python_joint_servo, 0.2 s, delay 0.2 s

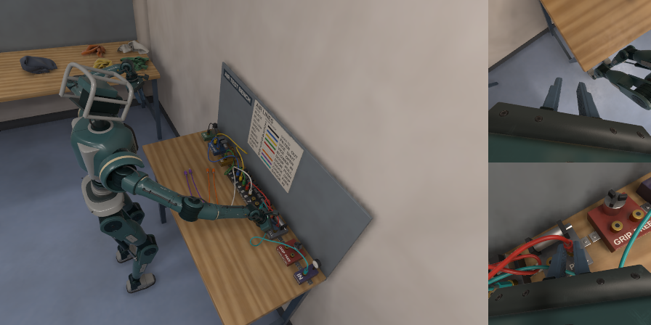R joints 80 55 -108 49 84 -23 26, 649 -583 81, 67 -23 -71, -34 -94 -1, 14. L joints 106 102 -83 121 -73 97 155, 312 416 283, 19 -22 -96, -73 -68 1, 27. Torso joints 465. Base. Camera -53 -1132 1344, 44 56 -70, 85 -51 13
right.servo_j([1.398, 0.968, -1.881, 0.850, 1.474, -0.410, 0.450])
right.gripper.move(0.014)
left.servo_j([1.854, 1.787, -1.444, 2.105, -1.269, 1.689, 2.698])
left.gripper.move(0.027)
torso.move(0.465)
base.move(0.000, 0.000, 0.000)

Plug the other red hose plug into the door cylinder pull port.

right.servo_j([1.364, 0.948, -1.868, 0.815, 1.498, -0.390, 0.428])
right.gripper.move(0.000)
left.servo_j([1.853, 1.782, -1.444, 2.104, -1.270, 1.689, 2.701])
